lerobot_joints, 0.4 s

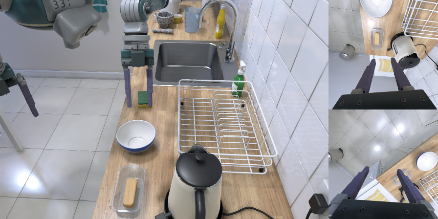R joints 83 66 -79 113 -90 96 -133, 311 -263 330, 0 0 -100, 0 100 0, 80. L joints 82 19 -81 81 72 -72 29, 454 9 325, 32 -26 -91, 55 83 -5, 43. Torso joints 835. Camera 881 -283 742, -56 50 -66, 67 74 0
{"right_j1.pos": 83.2, "right_j2.pos": 65.6, "right_j3.pos": -78.7, "right_j4.pos": 112.7, "right_j5.pos": -90.5, "right_j6.pos": 95.5, "right_j7.pos": -133.2, "right_grip.pos": 100, "left_j1.pos": 82.2, "left_j2.pos": 18.6, "left_j3.pos": -81.5, "left_j4.pos": 81.0, "left_j5.pos": 72.3, "left_j6.pos": -72.1, "left_j7.pos": 29.4, "left_grip.pos": 54, "t1.pos": 835.4}

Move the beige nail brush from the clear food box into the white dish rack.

{"right_j1.pos": 82.4, "right_j2.pos": 67.8, "right_j3.pos": -78.8, "right_j4.pos": 112.5, "right_j5.pos": -91.1, "right_j6.pos": 94.9, "right_j7.pos": -135.6, "right_grip.pos": 100, "left_j1.pos": 80.1, "left_j2.pos": -1.0, "left_j3.pos": -80.1, "left_j4.pos": 53.7, "left_j5.pos": 70.4, "left_j6.pos": -60.2, "left_j7.pos": 11.0, "left_grip.pos": 54, "t1.pos": 835.4}
